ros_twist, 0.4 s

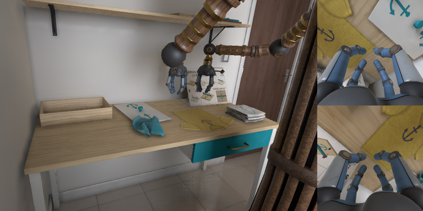R 708 -100 168, 0 1 -100, -3 100 1, 39, tips 0 -30 179, 29 0 179, 0 29 179, -29 0 179. L 701 134 169, 0 0 -100, -2 100 0, 40, tips 0 30 179, 30 0 179, 0 -30 179, -30 0 179. Base. Camera -416 814 498, 85 -42 -32, -42 -90 7

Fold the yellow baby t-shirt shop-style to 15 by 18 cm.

right_twist: {linear: {x: 0.024, y: -0.012, z: -0.005}, angular: {x: 0.00, y: 0.00, z: 0.00}}
right_gripper: {position: 0.040}
right_thumb: {thumb_x: 0.000, thumb_y: 0.000, thumb_z: 0.000}
right_index: {index_x: 0.000, index_y: 0.000, index_z: 0.000}
right_middle: {middle_x: 0.000, middle_y: 0.000, middle_z: 0.000}
right_ring: {ring_x: 0.000, ring_y: 0.000, ring_z: 0.000}
left_twist: {linear: {x: 0.028, y: -0.033, z: -0.004}, angular: {x: 0.00, y: 0.00, z: 0.00}}
left_gripper: {position: 0.040}
left_thumb: {thumb_x: 0.000, thumb_y: 0.000, thumb_z: 0.000}
left_index: {index_x: 0.000, index_y: 0.000, index_z: 0.000}
left_middle: {middle_x: 0.000, middle_y: 0.000, middle_z: 0.000}
left_ring: {ring_x: 0.000, ring_y: 0.000, ring_z: 0.000}
cmd_vel: {linear: {x: 0.000, y: 0.000}, angular: {z: 0.000}}
